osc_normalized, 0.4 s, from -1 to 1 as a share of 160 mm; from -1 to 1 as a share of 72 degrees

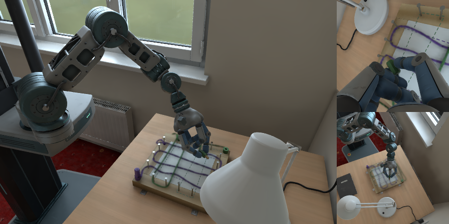R 636 49 91, 52 -37 -77, -63 45 -64, 0, tips 0 21 128, 16 0 157, 0 -19 96, -15 0 156. Base. Camera 670 -543 665, -21 79 -57, 97 25 0

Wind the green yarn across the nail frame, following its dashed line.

[-0.205, -0.333, -0.002, 0.000, -0.001, -0.113, 1.00, 0.000, 0.000, 0.000, 0.000, 0.000, 0.000, 0.000, 0.000, 0.000, 0.000, 0.000, 0.000, 0.000, 0.000, 0.000]
